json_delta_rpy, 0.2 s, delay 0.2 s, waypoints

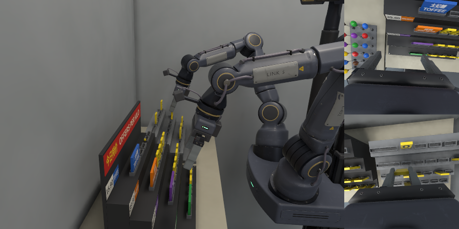R 514 -232 222, 35 0 -94, 0 -100 0, 35. L 424 332 274, 34 0 -94, 0 -100 0, 107. Base. Camera 421 1008 620, 7 -94 -33, -100 -8 2

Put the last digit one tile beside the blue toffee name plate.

{"right": {"position": {"x": -1.1, "y": 47.1, "z": 19.3}, "rotation": {"roll": 0.2, "pitch": 0.2, "yaw": 0.2}, "grip": 0.25}, "left": {"position": {"x": 0.3, "y": 0.0, "z": -0.1}, "rotation": {"roll": -0.1, "pitch": 0.2, "yaw": 0.2}}, "base": {"forward": -0.1, "left": -0.2, "turn_left": 0.0}}
